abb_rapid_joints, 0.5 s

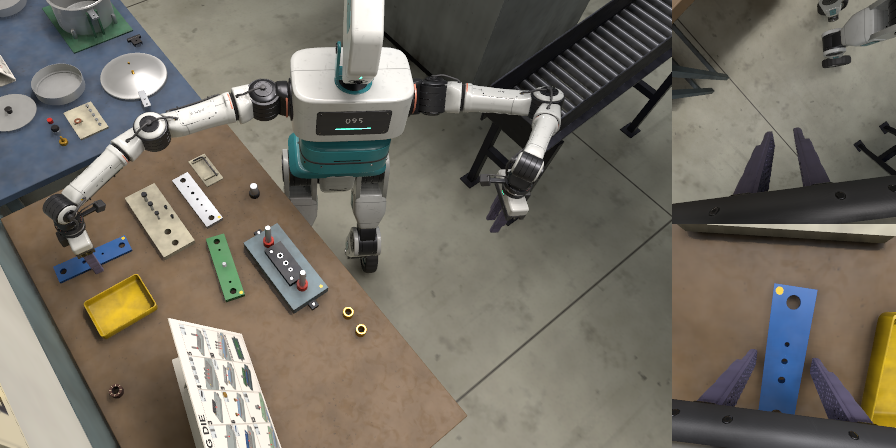R joints 84 76 -96 34 -82 83 -158, 351 -752 14, 0 0 -100, 90 44 0, 80. L joints 123 72 -107 107 -76 101 -55, 401 380 182, 0 0 -100, -100 -1 0, 29. Torso joints 356. Base. Camera 1131 -227 1453, -51 11 -86, 10 99 7
T_ROB_R: MoveAbsJ [84.2,75.9,-95.6,34.4,-81.7,82.5,-158.2], vmax, fine, tool0;
T_ROB_R: g_MoveTo 79.7;
T_ROB_L: MoveAbsJ [123.2,72.2,-106.9,107.0,-76.3,101.2,-55.0], vmax, fine, tool0;
T_ROB_L: g_MoveTo 29.3;
Set_torso [355.9];
Set_base [0.0,0.0,0.0];

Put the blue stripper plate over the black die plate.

T_ROB_R: MoveAbsJ [84.2,75.9,-95.5,34.3,-81.7,82.6,-158.6], vmax, fine, tool0;
T_ROB_R: g_MoveTo 43.7;
Set_base [-0.1,0.0,0.0];
